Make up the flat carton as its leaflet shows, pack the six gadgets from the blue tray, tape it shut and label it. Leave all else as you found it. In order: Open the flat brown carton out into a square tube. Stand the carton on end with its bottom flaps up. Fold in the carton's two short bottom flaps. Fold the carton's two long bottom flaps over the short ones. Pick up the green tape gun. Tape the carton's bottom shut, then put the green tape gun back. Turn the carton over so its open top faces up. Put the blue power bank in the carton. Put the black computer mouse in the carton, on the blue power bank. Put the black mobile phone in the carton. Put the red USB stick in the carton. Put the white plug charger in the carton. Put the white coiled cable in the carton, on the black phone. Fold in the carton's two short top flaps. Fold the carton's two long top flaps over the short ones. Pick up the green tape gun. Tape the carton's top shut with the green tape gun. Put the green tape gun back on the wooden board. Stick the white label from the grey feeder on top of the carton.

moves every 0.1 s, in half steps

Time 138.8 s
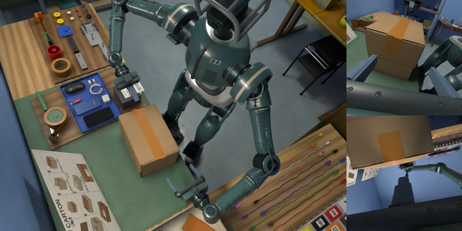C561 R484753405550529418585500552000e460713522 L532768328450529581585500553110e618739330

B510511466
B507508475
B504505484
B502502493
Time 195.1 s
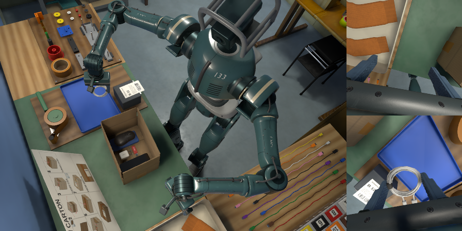C561 R440767422499600500400499495069e456710496 L529754297501600500442500582110e604704305

R556470396500548500500e469510407
R559482393498548501500e475506398
R560484390498550501500
R562486389498550501500
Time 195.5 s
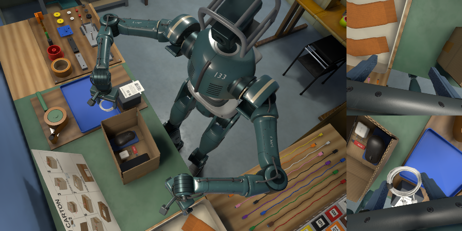C561 R452762399500600500405499531069e450711474 L529754297501600500442500582110e604704305

R562486389498550501500
R562488389498550501500
R562492389498552501500e517500386
R561494388498552501500e527494384
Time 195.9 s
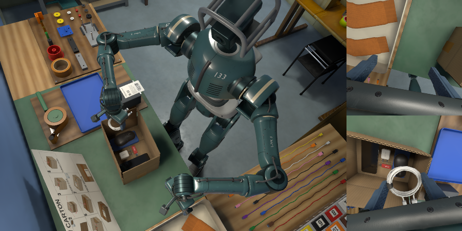C561 R465759375500600501423500564069e451713448 L529754297501600500442500582110e604704305

R559496388498550501500
R561498388496550501500
R558498397496546501500
R535498437498528501500
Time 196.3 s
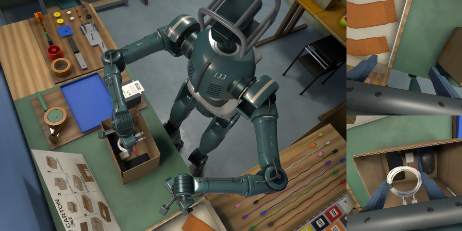C561 R478759351500600500451499587069e461713424 L529754297501600500442500582110e604704305

R511500478
hold
hold
hold
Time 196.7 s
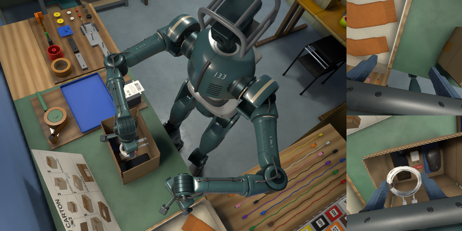C561 R480758348500600500455500589069e463713421 L529754297501600500442500582110e604704305

hold
R506540498
R511580496
R510602494e512542497
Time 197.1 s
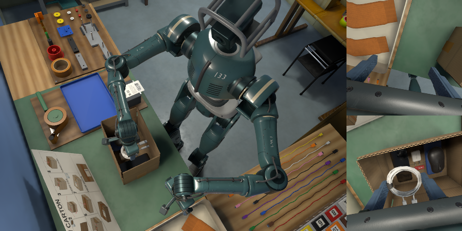C561 R481767348500600500455500589069e464717421 L529754297501600500442500582110e604704305

R507606491
R505608491
R505610491
R502608493
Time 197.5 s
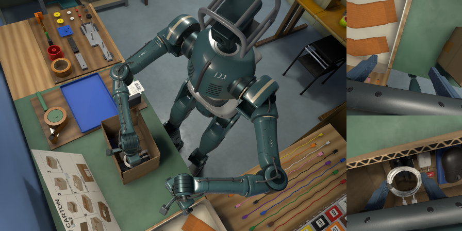C561 R482791346500600500455500589069e468727419 L529754297501600500442500582110e604704305

R502602495
R503574497
R502544499500500500510
R500518500500500500507
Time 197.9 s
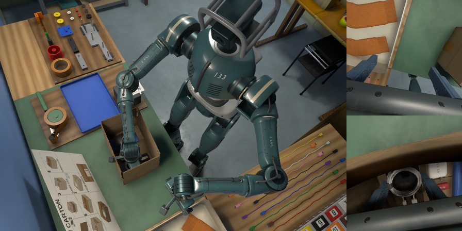C561 R483807345500600500455500589069e474735418 L529754297501600500442500582110e604704305

hold
hold
R499494498e496488500
R499460498
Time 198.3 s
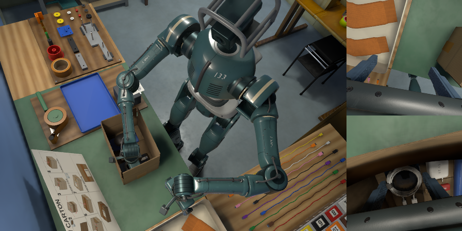C561 R483808345500600500455500589076e474735418 L529754297501600500442500582110e604704305

R498424501
R498398505
R497390508
R497386508
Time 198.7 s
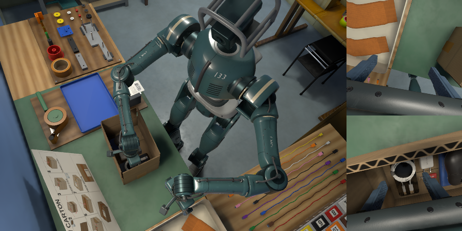C561 R482788346500600500455500589076e468726420 L529754297501600500442500582110e604704305

R493386509500500500500e475446508
R492388512e476440510
R488392518499498498468
R467410537499490498500
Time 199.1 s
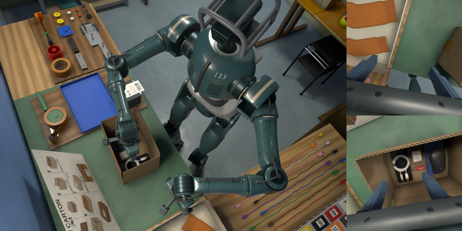C561 R480763349500600499454501589070e462714422 L529754297501600500442500582110e604704305

R447430556497482497500
R434444567496478495500
R431452570496478495500
R439470563497480497500
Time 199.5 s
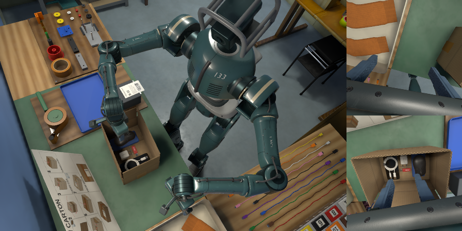C561 R467750362503600496441505581044e454710438 L529754297501600500442500582110e604704305

R452490552497482497500
R472502528
R490502508
hold
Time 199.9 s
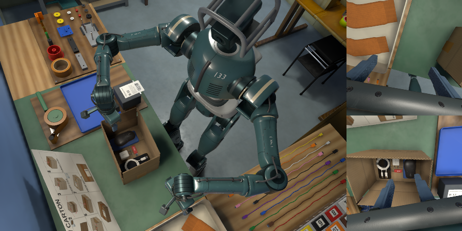C561 R461748369504600494435507576044e451710446 L529754297501600500442500582110e604704305

hold
R500500500 B500500499
B499505490
B497513475
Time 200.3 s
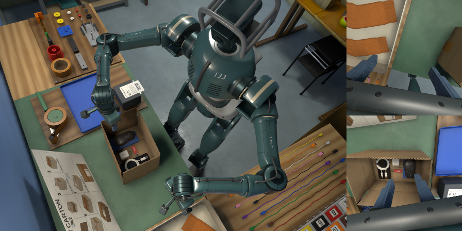C561 R461748370504600494436507577044e452710447 L528754297501600500443500582110e603704305

B495521460
B494527449
B494529445
B494527448
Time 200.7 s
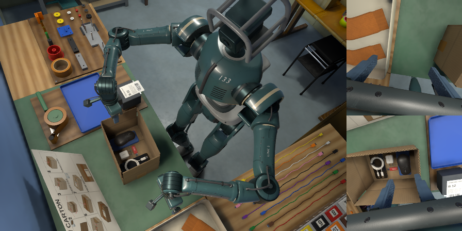C561 R462748381503600494447507585044e464710458 L519754299501600500455500589110e594704296

B495522457
B497514472
B499506488
hold
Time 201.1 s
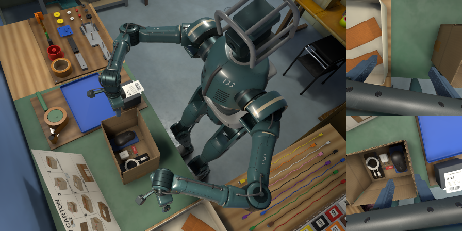C561 R464748387503600493455507589044e473710464 L513754301501600500464500593110e587704291

hold
hold
hold
R500504500 L496500506
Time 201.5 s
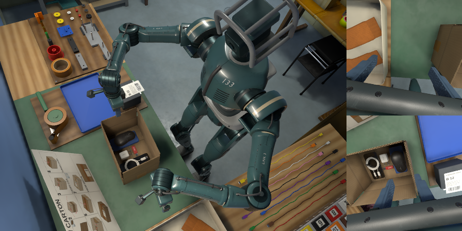C561 R463748387503600494455507589044e473710464 L513754301501600500463500593110e587704291

R498528501 L480498542500498500500
R498552501 L462498582500496500500
R498558501 L451498599500494500500
R498554501 L452498601500494500500
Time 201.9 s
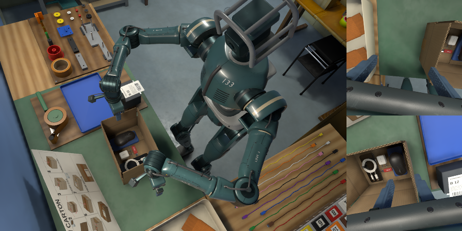C561 R463759387503600494455507589044e473714465 L505753318501600500460500592110e578705294

R500550500 L454496600500494500500e433492531
R500546500e503518503 L454496600
R500544500e502504499 L451496599501496502500e432498544
R500540500e504514500 L455502593501494502500
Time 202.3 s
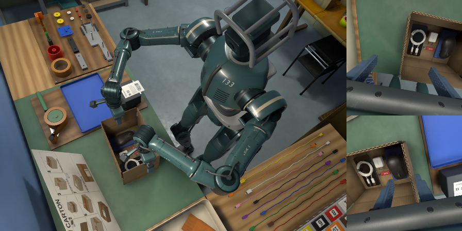C561 R463769387503600494455507589044e474717465 L495753340500600500457500590110e563703303

R505528496497500497500e504520499 L470528566
R506506489494500496500 L484548535
R507496484486500493500 L494568513
R510494481478500489500 L498572505
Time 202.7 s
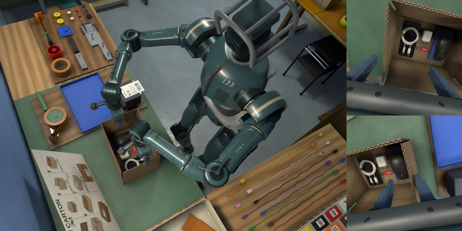C561 R464770385507599487456515589044e475721466 L492764347500600500456500590110e557709308

R511494478468500485500 L496546506
R515496473460500479500 L494514511
R519502471456500477500 L491500516
R520508468453498474500 L491502521
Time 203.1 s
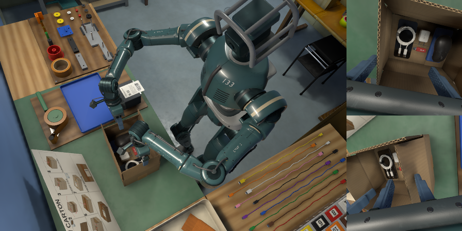C561 R466769380518591462460542581044e477726474 L491768349500600500456500590110e555712310

R519514471451498474500 L488504524
R516518476451500474500 L485508532
R513518480451500474500 L484512535
R513518480453498474500 L484516535
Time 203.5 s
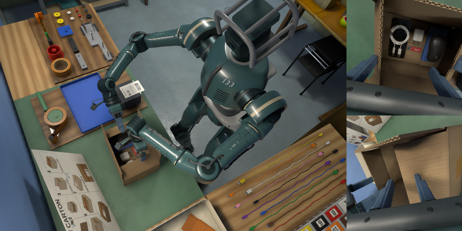C561 R469772375535563430472578556044e483737481 L488770356500600499456501590110e552713314

R512520480453498474500 L485518534
R512522480454500475500 L485522532
R510526483456500477500 L487526531e482510524
R510528487460500479500 L486530529e484508524
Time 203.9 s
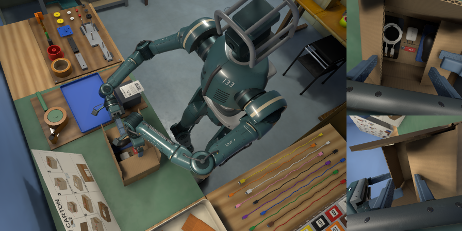C561 R470777373543531415486595528043e491749480 L485775362500600499456501590110e548715320

R509526490470500484500 L487534527
R504516500484500487493 L490536523
R487480531502506478500 L492536518
R467448563519510462500e484464558 L495536515
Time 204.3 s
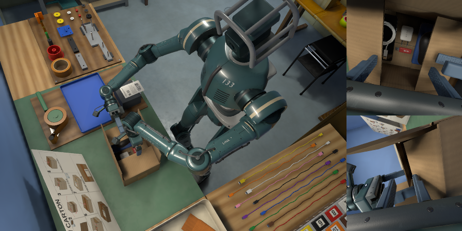C561 R469777374543518412498598519036e495754479 L483781365500600499456501590110e545718324

R455448565529514454500e476454553 L496534512
R456466546530514451500e478460530 L497534510
R458484530531514449500 L500526504
R458490523531516449500 L501518502
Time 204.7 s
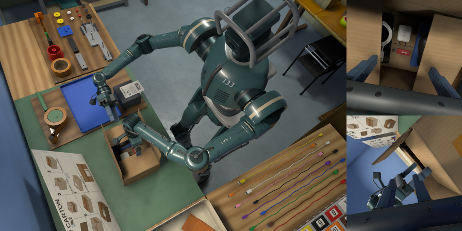C561 R459769386541522412539583539036e490746487 L482787367500600500456500590110e545721326

R457492521532516451500 L500512500
R457492521532516451500
R457494521531516449500
R459494521531516449500
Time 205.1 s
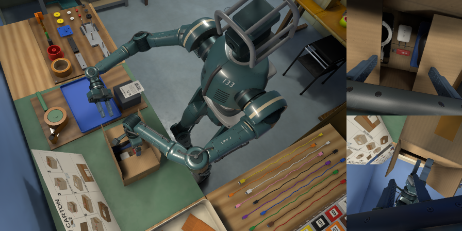C561 R450767391541526412571551548036e486741486 L482788367500600500456500590110e545722326

R462496508532514451500
R465496494530514451500
R473498474532516451500e479478457
R479502463529516454500e480480450
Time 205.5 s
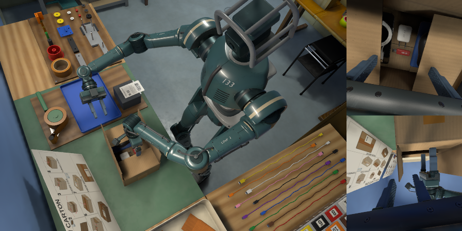C561 R444766388542530415588510547036e482736479 L482788367500600500456500590110e545722326

R486500471519510471500
hold
hold
hold
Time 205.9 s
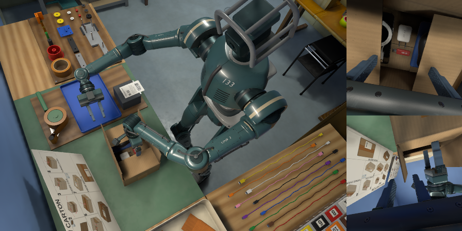C561 R442766386543531415589500545036e480735474 L482788367500600500456500590110e545722326

R513510469500500500486
R528520440
R535524430
R530522441500500500476
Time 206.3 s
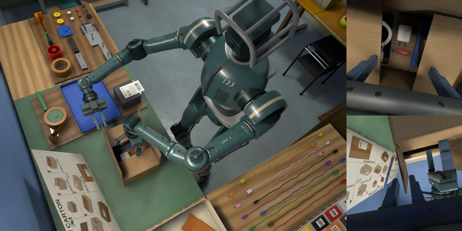C561 R448770374543531415589499545018e481737469 L482788367500600500456500590110e545722326

R518514465
R506506487
hold
R503502501499498503500
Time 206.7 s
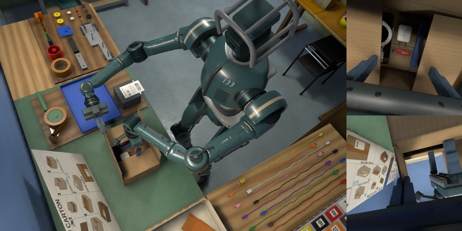C561 R449771371543531415589500545003e482739466 L482788367500600500456500590110e545722326

R509502505491498516500
R518504508484498530500
R524506512478498541500e514518557
R527510513474498547500
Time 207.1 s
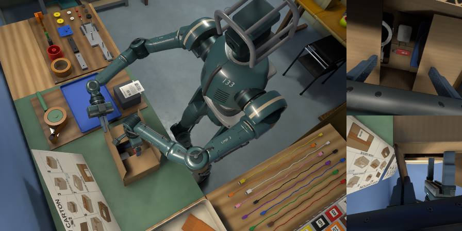C561 R453772373535530411586527543003e484741475 L482788367500600500456500590110e545722326

R529514514472498550500
R529516514471496552500
R529520512471496552500
R528522510471496552500
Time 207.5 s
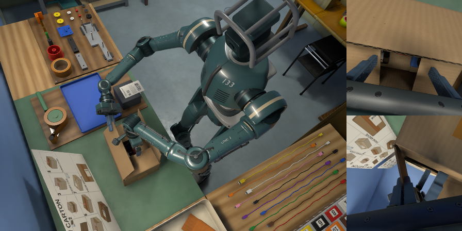C561 R458775376523523406568566533003e491748485 L482788367500600500456500590110e545722326

R525524509472496550500
R522524506475496546500
R519522503478496541500
R516522502481494538500e526526496
